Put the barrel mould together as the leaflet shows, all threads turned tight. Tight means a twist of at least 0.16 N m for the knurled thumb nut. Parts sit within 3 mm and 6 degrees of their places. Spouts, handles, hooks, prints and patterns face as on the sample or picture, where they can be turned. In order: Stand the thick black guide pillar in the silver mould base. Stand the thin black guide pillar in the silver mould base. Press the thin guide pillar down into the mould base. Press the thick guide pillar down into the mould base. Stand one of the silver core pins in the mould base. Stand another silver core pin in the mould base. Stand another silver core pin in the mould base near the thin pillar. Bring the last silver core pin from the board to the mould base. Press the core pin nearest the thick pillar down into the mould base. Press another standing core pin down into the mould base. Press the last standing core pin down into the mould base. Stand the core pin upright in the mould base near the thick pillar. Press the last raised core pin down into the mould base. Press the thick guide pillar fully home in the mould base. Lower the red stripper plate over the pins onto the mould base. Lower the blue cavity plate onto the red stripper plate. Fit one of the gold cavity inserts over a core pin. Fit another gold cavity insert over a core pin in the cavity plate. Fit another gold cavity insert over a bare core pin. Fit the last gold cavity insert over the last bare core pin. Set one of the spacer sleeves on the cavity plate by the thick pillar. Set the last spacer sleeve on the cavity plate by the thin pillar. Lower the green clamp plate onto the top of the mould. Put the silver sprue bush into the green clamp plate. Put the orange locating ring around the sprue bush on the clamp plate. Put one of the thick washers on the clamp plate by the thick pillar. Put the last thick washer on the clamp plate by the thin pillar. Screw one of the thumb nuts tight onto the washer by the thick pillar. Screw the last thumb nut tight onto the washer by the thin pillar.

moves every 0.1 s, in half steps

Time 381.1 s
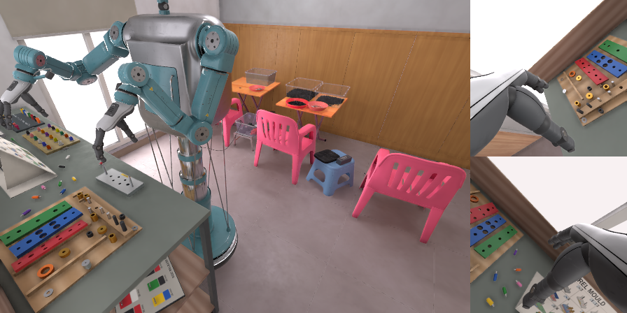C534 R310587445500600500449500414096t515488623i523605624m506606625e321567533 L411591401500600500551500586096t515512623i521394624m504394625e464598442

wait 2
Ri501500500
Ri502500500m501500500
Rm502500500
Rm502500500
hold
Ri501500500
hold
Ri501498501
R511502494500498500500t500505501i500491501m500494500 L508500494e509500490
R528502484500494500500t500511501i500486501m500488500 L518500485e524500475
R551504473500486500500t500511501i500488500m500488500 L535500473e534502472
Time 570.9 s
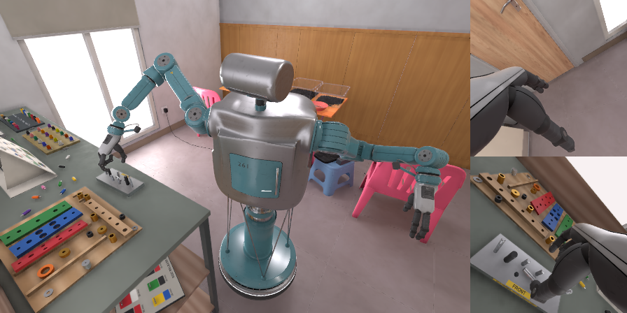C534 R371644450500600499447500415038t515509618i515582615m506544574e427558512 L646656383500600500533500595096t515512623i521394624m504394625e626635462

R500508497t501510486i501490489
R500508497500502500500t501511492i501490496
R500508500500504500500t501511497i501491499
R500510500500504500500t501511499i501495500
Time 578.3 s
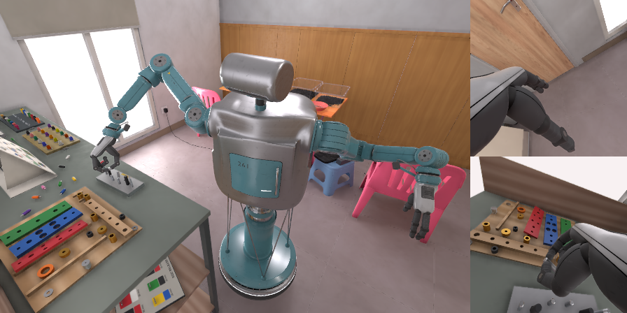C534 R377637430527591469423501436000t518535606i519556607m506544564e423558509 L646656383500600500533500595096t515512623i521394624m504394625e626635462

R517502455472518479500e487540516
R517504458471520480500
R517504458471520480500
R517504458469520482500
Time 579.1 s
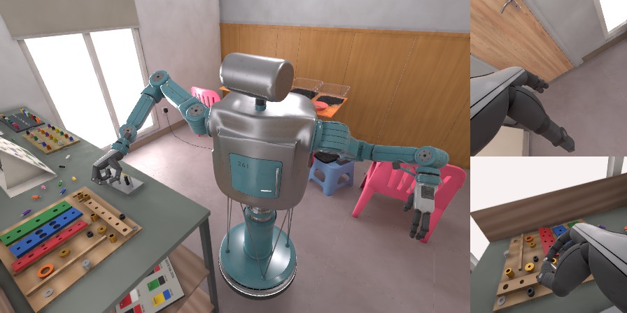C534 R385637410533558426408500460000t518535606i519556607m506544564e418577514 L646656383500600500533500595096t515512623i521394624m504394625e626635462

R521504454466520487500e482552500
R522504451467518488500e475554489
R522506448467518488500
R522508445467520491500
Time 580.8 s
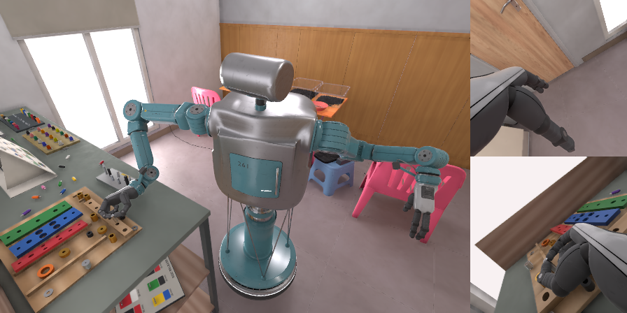C534 R394652384518520404402500482000t518535606i519555607m506544564e395598485 L646656383500600500533500595096t515512623i521394624m504394625e626635462

R500512500
R500512500
R500512500
R498510501
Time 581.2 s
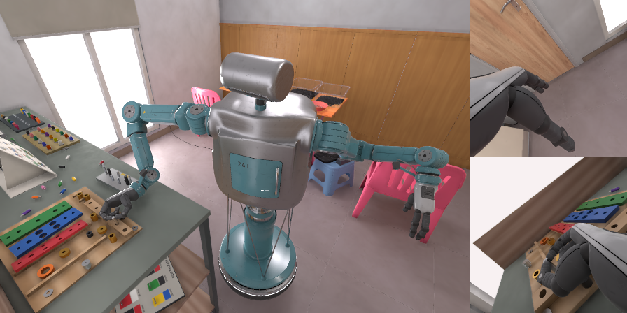C534 R394655384518520404402500482000t518535606i519555607m506544564e394599483 L646656383500600500533500595096t515512623i521394624m504394625e626635462

R500510503
R499508506
R501508507
R499506508
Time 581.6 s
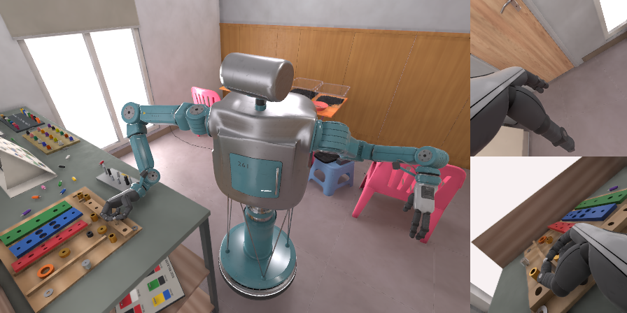C534 R394657385518520404402500482000t518535606i519555607m506544564e394599482 L646656383500600500533500595096t515512623i521394624m504394625e626635462

R499504506
hold
hold
hold
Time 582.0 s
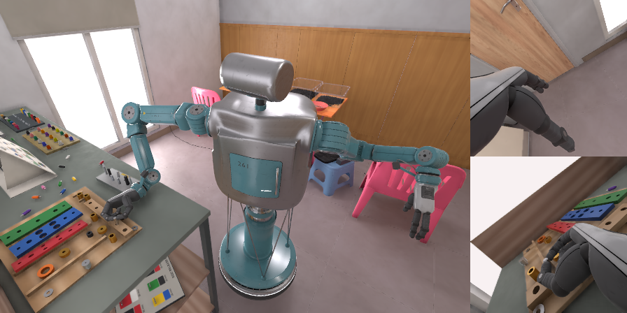C534 R394657386518520404402500482000t518535606i519555607m506544564e394599482 L646656383500600500533500595096t515512623i521394624m504394625e626635462

Rt500501500i500498499
R500498500t500500499i500499500
Rt500499500i500501500
Rt500498500i500502500
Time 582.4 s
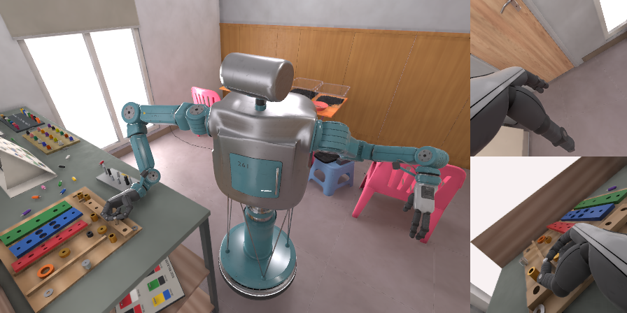C534 R394657386518520404402500482001t518534606i519556608m506544564e394599482 L646656383500600500533500595096t515512623i521394624m504394625e626635462

Rt500497501i500503500
Rt500497500i499503500
Rt500492501i499510500m500499504
Rt500494501i499509500m500500506
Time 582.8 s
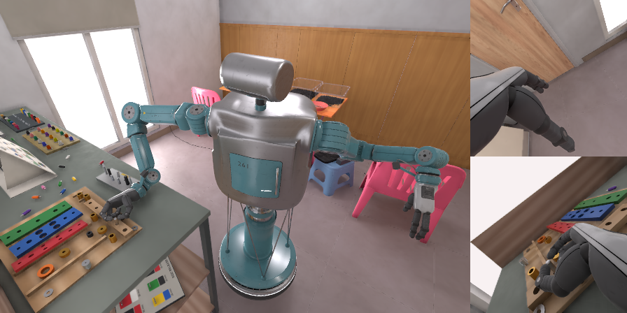C534 R394657386518520404402500482010t518528607i518563608m506544566e394599482 L646656383500600500533500595096t515512623i521394624m504394625e626635462

Rt499496500m500500506
Rm500500506
Rm500500505
hold
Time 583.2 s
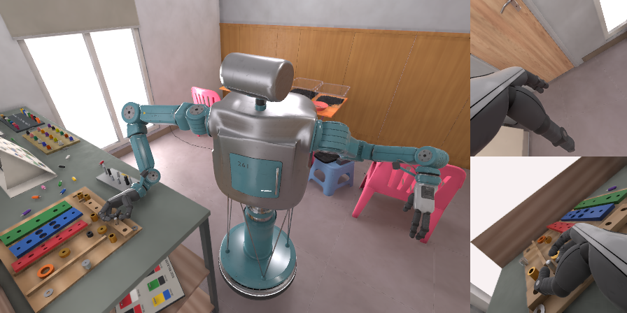C534 R394657386518520404402500482014t517526606i517567608m506544573e394599482 L646656383500600500533500595096t515512623i521394624m504394625e626635462

Rm500500502
hold
R500490500
R500472500
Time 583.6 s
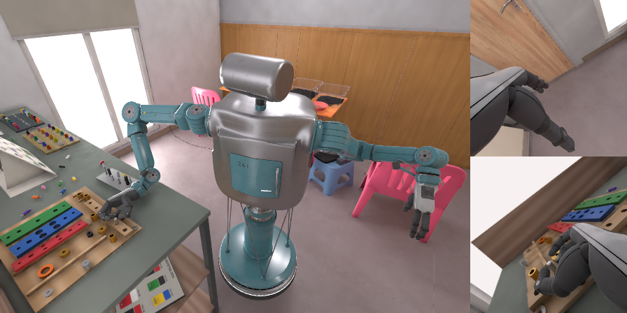C534 R394656386518520404402500482014t517526606i517567608m506544574e394599483 L646656383500600500533500595096t515512623i521394624m504394625e626635462

R500450500
R500430500
R500418500
R501418502
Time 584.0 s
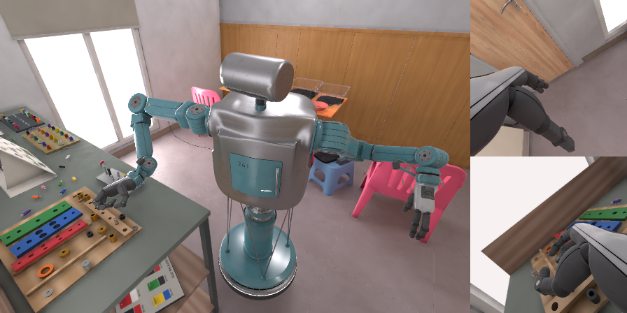C534 R394641386518520404402500482014t517526606i517567608m506544574e398594493 L646656383500600500533500595096t515512623i521394624m504394625e626635462

R500428500
R500444500
R500464500
hold
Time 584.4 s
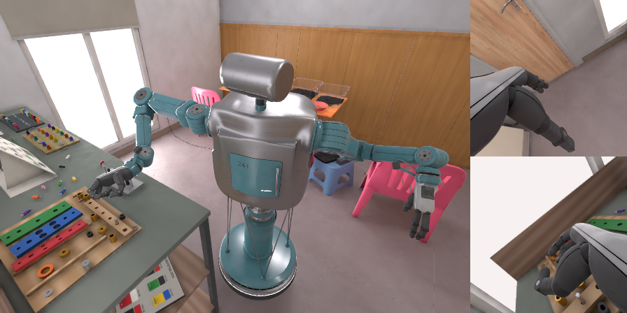C534 R394630386518520404402500482014t517526606i517567608m506544574e402591499 L646656383500600500532500595096t515512623i521394624m504394625e626635462

hold
hold
hold
R502500496501496502500
R505502488504492507500
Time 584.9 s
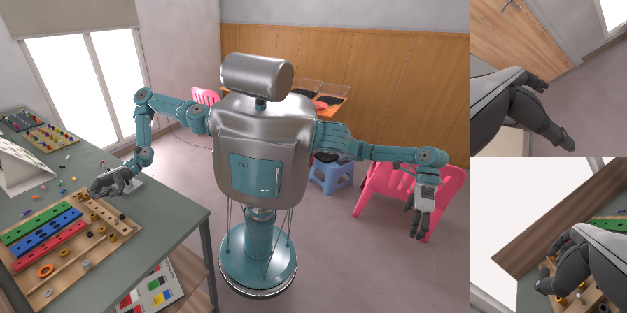C534 R394630386519520404402500481014t517526606i517567608m506544574e402591499 L646656383500600500532500595096t515512623i521394624m504394625e626635462

R509506480509484514500
R511508473513478518500
R514510470516472523500
R516512466519466529500e490506485
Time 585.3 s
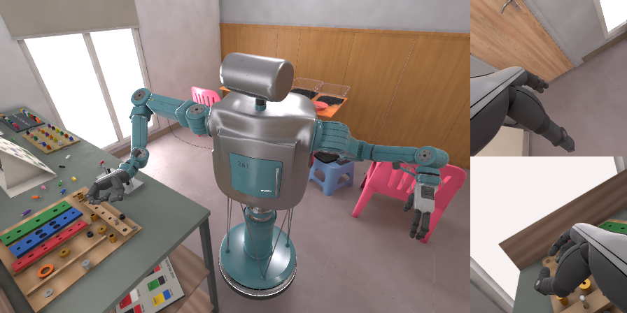C534 R397632381530531410407490465014t517526606i517567608m506544574e400591496 L646656383500600500533500595096t515512623i521394624m504394625e626635462

R517512465519460536500e490514485
R519512466520454540500e488512476
R520514471520450543500e486508477
R516514476518448547500
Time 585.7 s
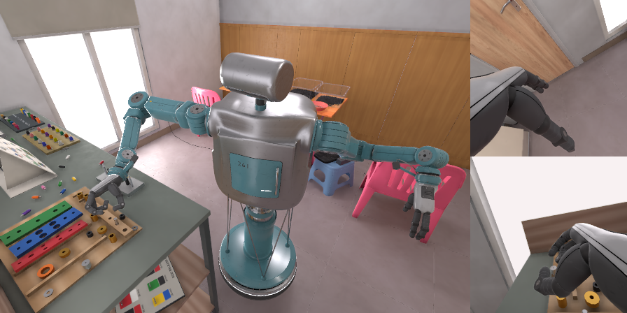C534 R402636374544554429429473435014t517526606i517567608m506544574e398593492 L646656383500600500533500595096t515512623i521394624m504394625e626635462

R512510483518444550500
R508508491518442553500e486504467 Le500500500
R504506499517440551500e485500466
R499504506514438548500
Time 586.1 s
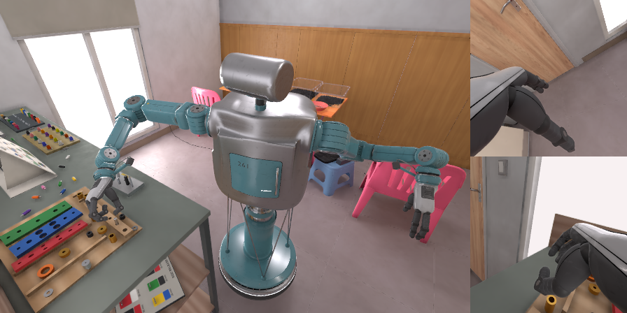C534 R403639373543579456475464410014t517526606i517567608m506544574e395594485 L646656383500600500533500595096t515512623i521394624m504394625e626635462

R492496512510438546500
R488492520509440545500
R486488524508440540500
R483486527507442536500
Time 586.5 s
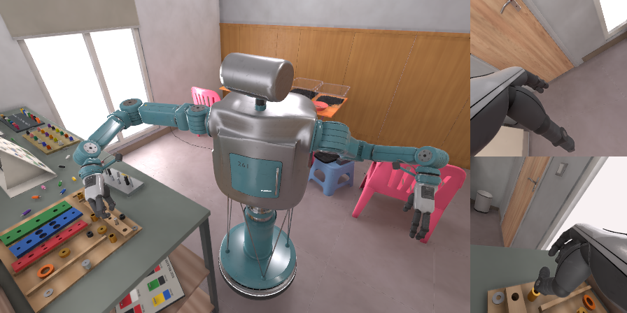C534 R401638377531592476521469407014t517526606i517567608m506544574e392595478 L646656383500600500533500595096t515512623i521394624m504394625e626635462

R482484528504446530500
R482482528503450526500
R483480527504454520500
R485480526503460516500
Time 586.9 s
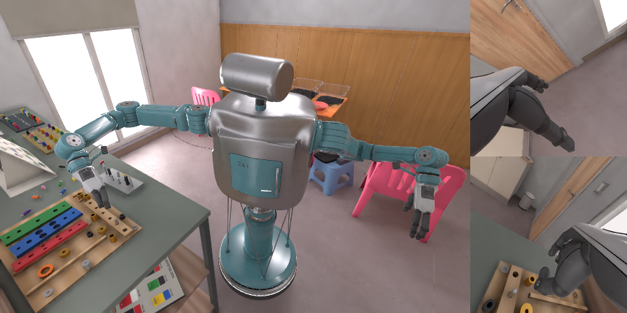C534 R396635383517598488561480423014t517526606i517567608m506544574e391594472 L646656383500600500533500595096t515512623i521394624m504394625e626635462

R486482524502466512500
R488486520501472510500
R493490514501480507500
R496494508501488504500
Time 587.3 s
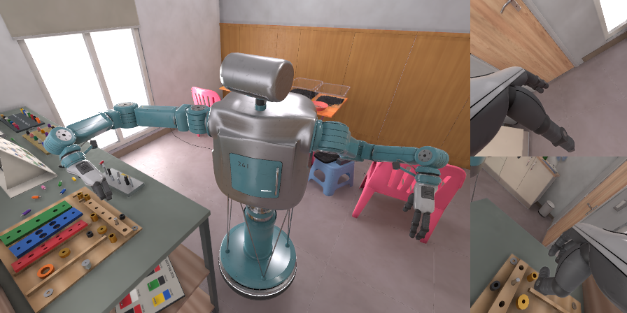C534 R393631388511599492580487441014t517526606i517567608m506544574e390594469 L646656383500600500533500595096t515512623i521394624m504394625e626635462

R498496504
hold
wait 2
Rt501499502i499502503m500500501
Rt501492511i500512513m499502516
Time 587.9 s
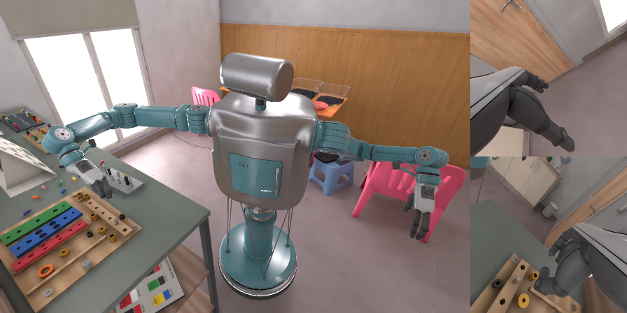C534 R393630389510599493581488443015t517526607i517568608m506544574e390594469 L646656383500600500533500595096t515512623i521394624m504394625e626635462

Rt501478517i502526517m498515536
Rt500469515i503533512m499547547
Rt498469507i506523505m501559535
Ri505510501m502544516
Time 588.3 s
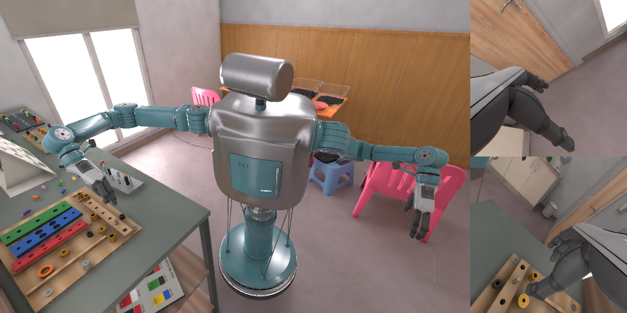C534 R393631389510599493581488442079t517497625i520601625m505581623e390594469 L646656383500600500533500595096t515512623i521394624m504394625e626635462

Rt498491498i504505499m502525502
Rm501510500
Rm500506500
R500502500t500508501i501498500m500495500
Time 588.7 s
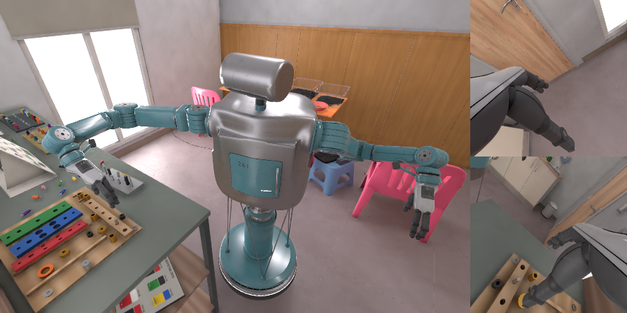C534 R393631389510599493581488442096t515488623i523603625m507606626e390594469 L646656383500600500533500595096t515512623i521394624m504394625e626635462

R500512500500496500500t500514501i500492500m500488499
R500526500500492500500t500517501i500490500m500489500
R500554497500486500500t500514500m500488500
R500574497500484500500t500514500i500492499m500487500
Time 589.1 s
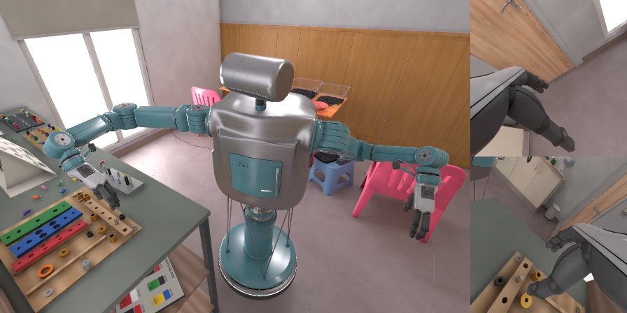C534 R393636388511599493584487447074t516504624i523593626m507594625e390595467 L646656383500600500533500595096t515512623i521394624m504394625e626635462

R500570500500486500500t500514500i500489500m500488500
R498552501500490500500t500514500i500489500m500488500
R500528500t500511500i500488500m500488500
Rt500509500i500489500m500488500
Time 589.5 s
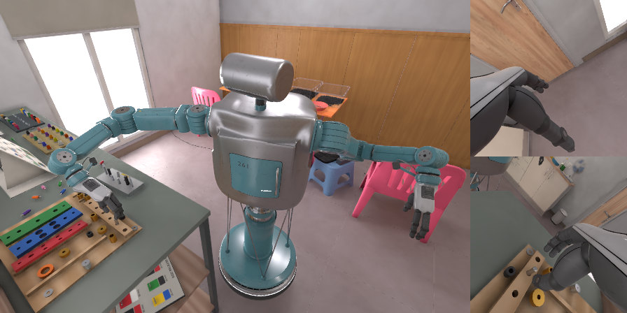C534 R393648388511599494588487454045t515520624i523580626m507578625e390597464 L646656383500600500533500595096t515512623i521394624m504394625e626635462

Rt500508500i500488500m500488500
Rt500501500i500489500m500495500
Rt500502500i500494500m500495500
Rt500499500i500498500m500499500
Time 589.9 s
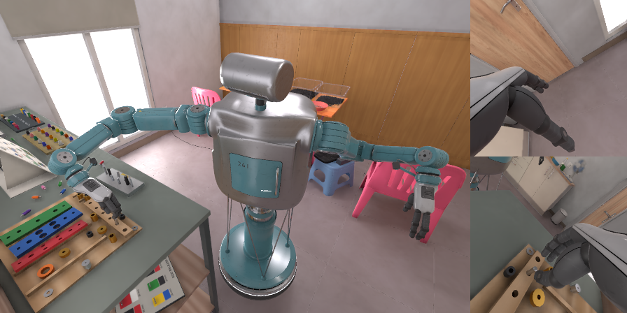C534 R393648388511599494588487454028t515525624i523568626m507568625e390597464 L646656383500600500533500595096t515512623i521394624m504394625e626635462

R500502500t500503499i500499499m500497499
R500514503t500502500i500498500m500499500
R498528504i500498500m500499500
R498534501t500504499i500497499m500498499
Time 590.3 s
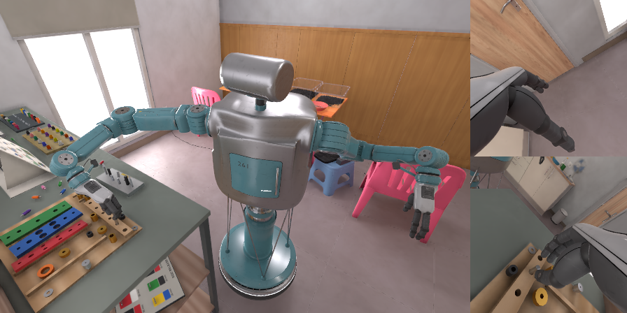C534 R393651389511599494588487454024t516527624i523566625m507566625e390598465 L646656383500600500533500595096t515512623i521394624m504394625e626635462

R500532500t500501500i501500500m500499500
R500526500t500502500i500499500m500498500
R500520500t500504500i500498500m500498500
R500510500t500499500i500501500m500501500
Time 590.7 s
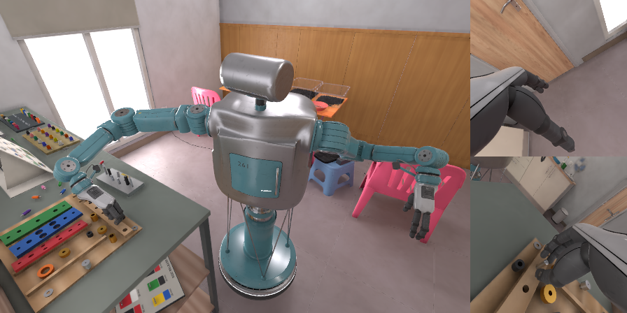C534 R393657389511599494588487454020t516529624i524564625m506564625e390599464 L646656383500600500533500595096t515512623i521394624m504394625e626635462

hold
Rt499497501
hold
Rt500502500i500497500m500497500
Rt500506500i500496500m500496500
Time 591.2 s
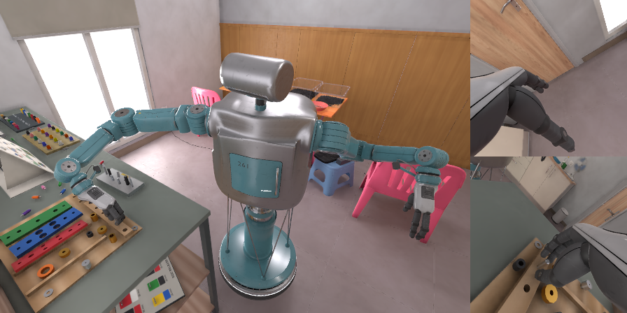C534 R393657389511599494588487454023t515527625i524566625m507566625e390599464 L646656383500600500533500595096t515512623i521394624m504394625e626635462

Rt500506500i500496500m500496500
Ri500495500m500496500
Rt500504500i500496500m500496500
Rt500505500i500495500m500496500
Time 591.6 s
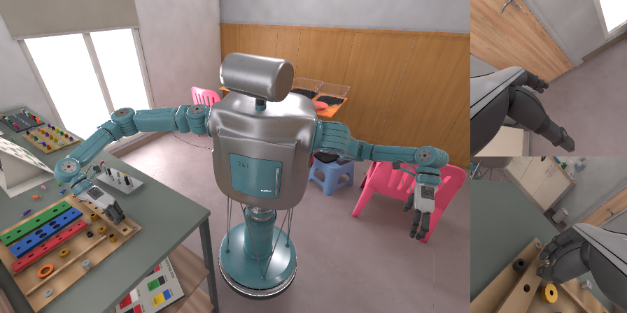C534 R393657389511599494588487454011t515534625i524560625m507560625e390599464 L646656383500600500533500595096t515512623i521394624m504394625e626635462

Rt500505500i500495500m500496500
Rt500505500i500495500m500496500
Rt500505500i500495500m500496500
Rt500501500i500497500m499500500
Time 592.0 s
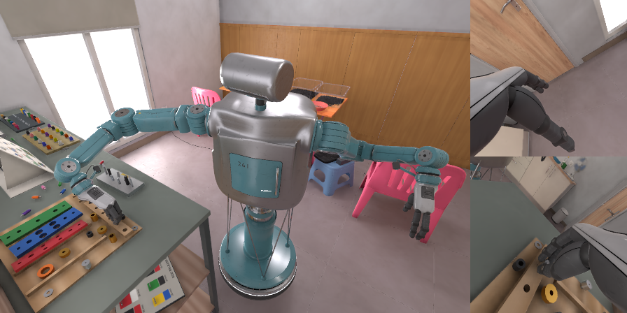C534 R393657389511599494588487454003t515538625i524555626m507556625e390599464 L646656383500600500533500595096t515512623i521394624m504394625e626635462

Rt500505498i499498499m500499499
Rt501509496i499497498m500497498
hold
Rt501506498i499497499
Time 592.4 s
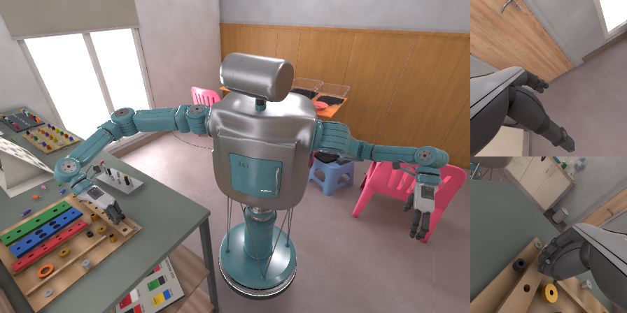C534 R393657389511599494588487454001t515540624i524555625m507557625e390599464 L646656383500600500533500595096t515512623i521394624m504394625e626635462

hold
hold
R500494500
R500484500
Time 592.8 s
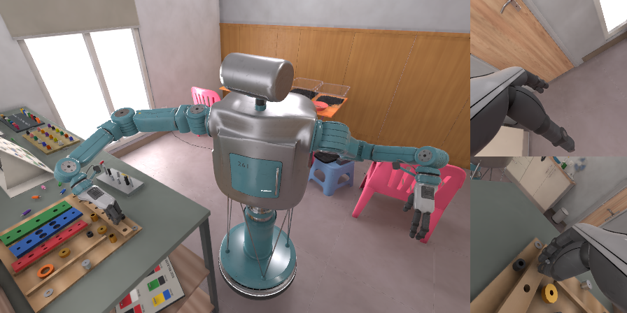C534 R393657389511599494588487454002t515539624i524555625m507556625e390599464 L646656383500600500533500595096t515512623i521394624m504394625e626635462

R500470500500498500500t501507498
R500456503500496500500
R494440518500490500500
R488434539500484500500i499496499
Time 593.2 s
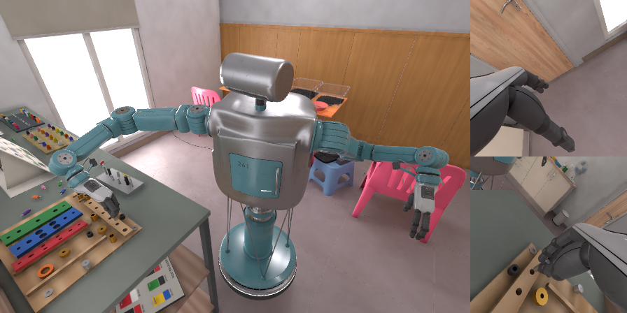C534 R393648390511599495589488457001t515539624i524555626m507556625e390597465 L646656383500600500533500595096t515512623i521394624m504394625e626635462

R480448563500480500500
R475468583502476499500m499496498
R472484594502474499500t501508497i499496498
R470494598502474499500
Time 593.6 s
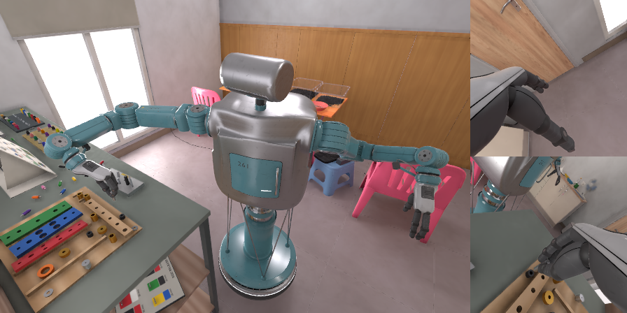C534 R388640404512599496595487470001t515539624i524555626m506556625e391595472 L646656383500600500533500595096t515512623i521394624m504394625e626635462

R470500598500474500500
R470502598500472500500t501508498m500496499
R471502600502472499500
R471502597502474499500
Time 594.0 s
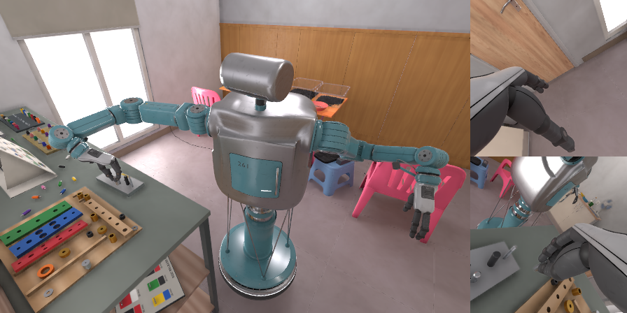C534 R382639425513599498599487489001t515539624i524555625m506556625e393593481 L646656383500600500533500595096t515512623i521394624m504394625e626635462

R474506584502478499500
R478512570502480499500
R482518562502482499500e509482514
R484534555501482502500e504480507
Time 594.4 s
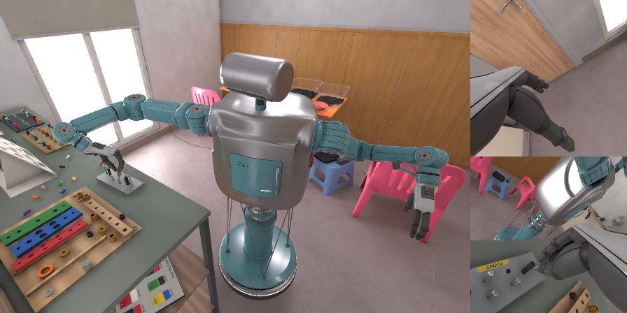C534 R376642444514599501599486507001t515540624i524555625m506556625e395591486 L646656383500600500533500595096t515512623i521394624m504394625e626635462

R484550547501484502500
R491552526500488500500
R496542511500492500500
R501524504
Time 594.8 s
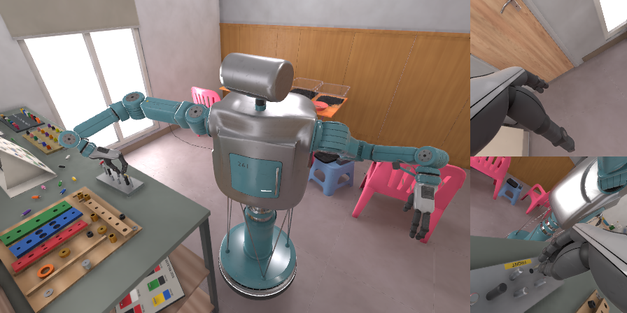C534 R374652451514599502598486516001t515540624i524555625m506556625e395591485 L646656383500600500532500595096t515512623i521394624m504394625e626635462

R500508500
hold
hold
R502502499
R504502499500500503500
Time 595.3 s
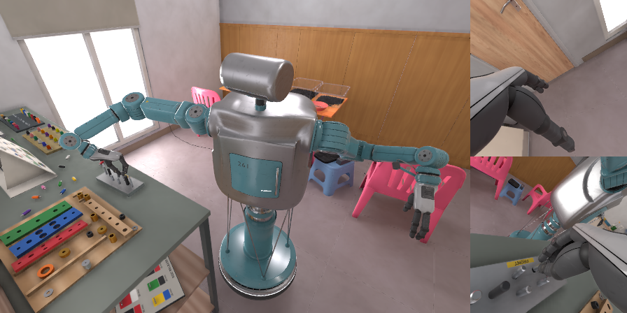C534 R374653451514599502598486516001t515540624i524555625m506556625e395591485 L646656383500600500533500595096t515512623i521394624m504394625e626635462

R504504499
R504504499497500503500
R502508499
R500510500
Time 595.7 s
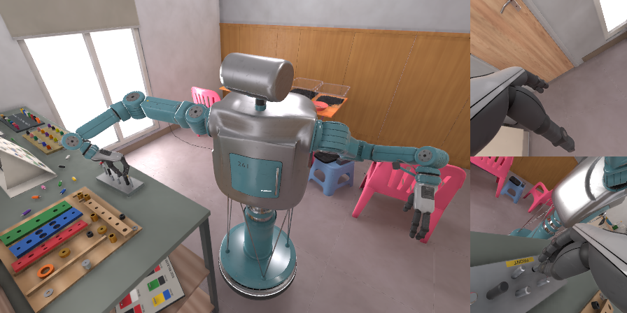C534 R375654451512599501598488517001t515540624i524555625m506556625e395590486 L646656383500600500533500595096t515512623i521394624m504394625e626635462

R500512500
R500512500
R500512500
hold
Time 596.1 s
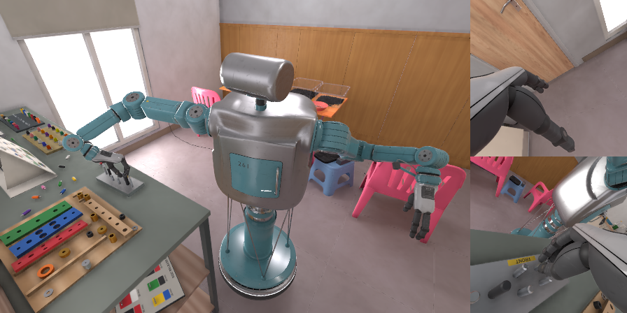C534 R375655451512599501598488516000t515540624i524554625m506556625e395590486 L646656383500600500533500595096t515512623i521394624m504394625e626635462

hold
Rt500507497m500496498
R500506500t500506498i499497499m500497498
R500504500t500502500i500499500m500499500
R500500500t500499500i500501500m500501500
R500498500t500499500i500501500m500501500
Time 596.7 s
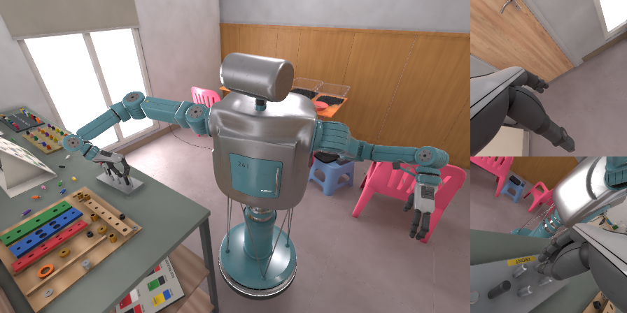C534 R375655451512599501598488516003t515538625i524555625m506557625e395590486 L646656383500600500532500595096t515512623i521394624m504394625e626635462

R500496500t500498500i500502500m500502500
R500482500t500498500i500503500m500503500
R500466500502504499500t500494500i500505500m500505500
R499466498502516499500t500495500i500505500m500505500
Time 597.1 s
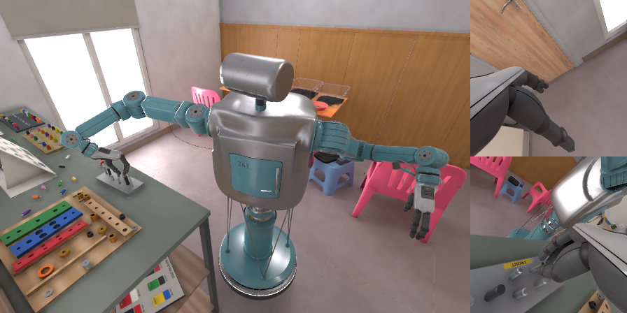C534 R375651450512599501598487514010t515535624i524559625m506560625e395590486 L646656383500600500532500595096t515512623i521394624m504394625e626635462

R499478498500528497500i500503500m500502500
R500484497499534496500
R500486497501536494500
R501486494501536494500
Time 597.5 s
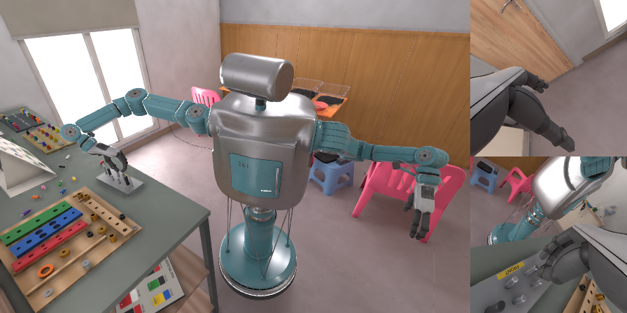C534 R375647450515599498598485489014t515532624i524561625m506562625e397588489 L646656383500600500533500595096t515512623i521394624m504394625e626635462

R502488493499534496500
R501488494499534496500
R502488493499536496500
R502488493499536496500
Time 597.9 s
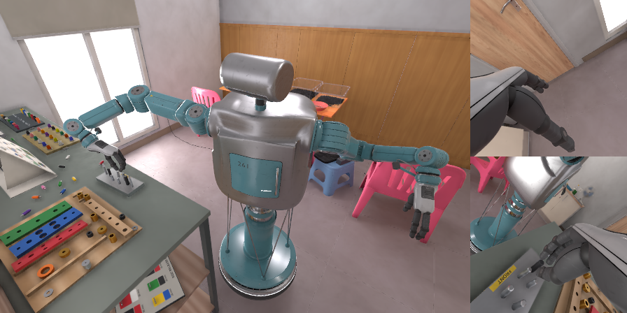C534 R375644448517598493592481464014t515532624i524561625m506562625e399586493 L646656383500600500533500595096t515512623i521394624m504394625e626635462

R502490493497534497500
R502490493497534497500
R504490492496534495500
R504488492496534495500
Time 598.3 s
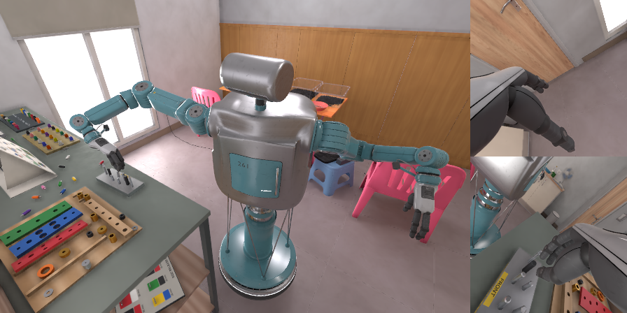C534 R376642446518598487579478443014t515532624i524561625m506562625e402583498 L646656383500600500533500595096t515512623i521394624m504394625e626635462

R502490490497534497500e521494529
R502496490497536497500e523506533
R502502490497534497500e523512533
R502504496497520497500
